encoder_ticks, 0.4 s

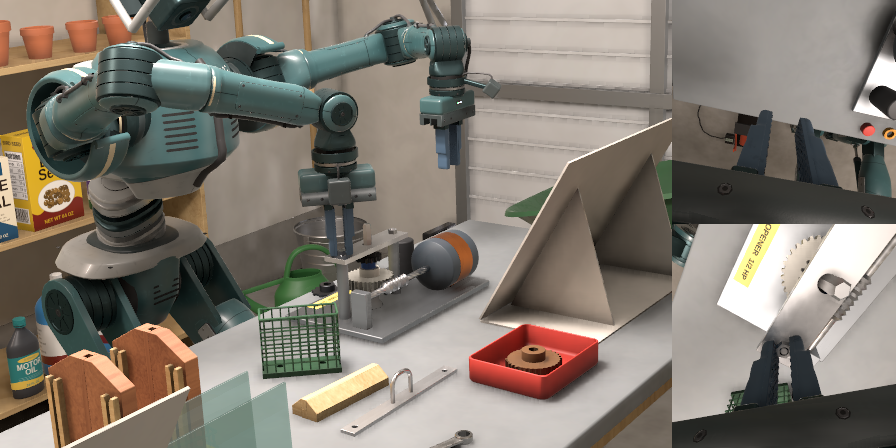R joints 112 22 -115 94 -70 73 110, 468 -74 127, 0 1 -100, 72 70 1, 12. L joints 111 68 -101 111 100 -95 42, 409 322 171, 0 0 -100, -1 -100 0, 23. Torso joints 313. Base. Camera 1487 -1333 625, -61 75 -27, 78 62 -6
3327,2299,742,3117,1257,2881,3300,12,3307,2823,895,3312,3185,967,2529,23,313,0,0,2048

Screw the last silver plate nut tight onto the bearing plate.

3359,2283,696,3119,1290,2846,3672,27,3307,2823,895,3313,3185,968,2529,23,313,0,0,2048
